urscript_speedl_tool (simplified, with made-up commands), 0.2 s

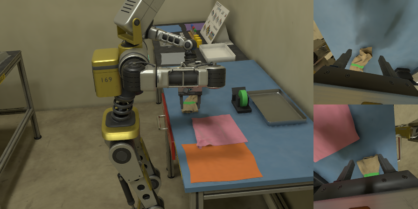R 117 786 1563, 1 99 11, -100 0 6, 70. L 145 769 1790, 1 95 -32, 100 -3 -7, 80. Base. Camera 1713, -3 44 90, 100 6 0

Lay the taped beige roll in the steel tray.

right: speedl(in_tool([-0.054, 0.013, -0.015, 0.03, -0.14, 0.20]), a=5)
right: rq_move(26)
left: speedl(in_tool([-0.055, 0.011, 0.037, 0.13, 0.23, 0.12]), a=5)
left: rq_move(70)
set_base([0.000, 0.000, 0.00])
